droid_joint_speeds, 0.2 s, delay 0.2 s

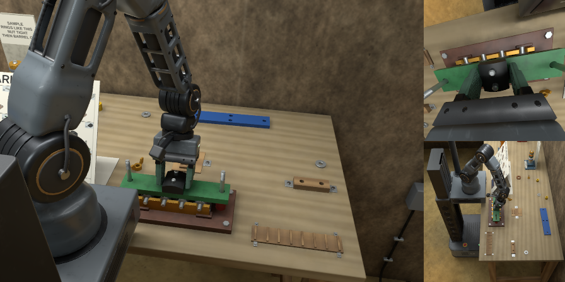R joints 31 25 135 -16 39 -17, 266 -162 938, -34 1 -94, 2 100 0, 56. Torso joints 584. Base. Camera -349 -308 1522, 80 8 -60, 13 -99 3

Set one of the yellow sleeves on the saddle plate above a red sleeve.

[-0.05, -0.32, -0.02, 0.12, 0.33, -0.10, 0.41, 0.000, 0.000, 0.000, 0.00]
